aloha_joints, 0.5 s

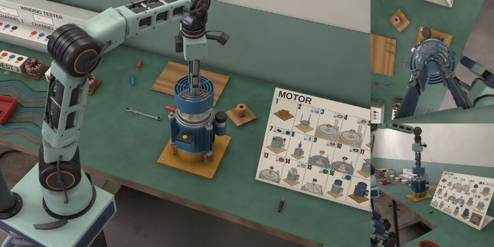R joints 48 11 30 91 -6 79 35, 443 -167 306, 0 0 -100, -79 -61 0, 30. Torso joints 296. Camera -557 -752 1358, 58 36 -73, 51 -86 -2
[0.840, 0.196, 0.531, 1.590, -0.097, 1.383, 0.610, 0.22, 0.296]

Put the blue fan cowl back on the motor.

[0.834, 0.208, 0.522, 1.663, -0.104, 1.299, 0.606, 0.15, 0.296]
